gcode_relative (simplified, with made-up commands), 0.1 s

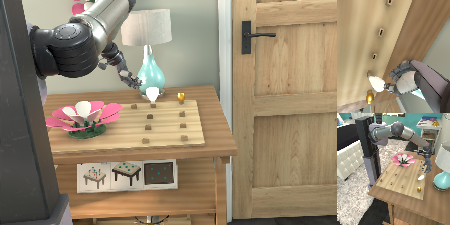R 602 -270 899, -26 -80 -54, 69 23 -68, 18, tips 13 24 105, 18 55 105, 3 55 105, -10 54 102. Base. Camera -649 -340 1237, 94 -3 -35, -6 -100 -7

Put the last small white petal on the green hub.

G91 G1 X0.2 Y-0.9 Z-1.9 A-0.2 B0.0 C0.1 S17.7
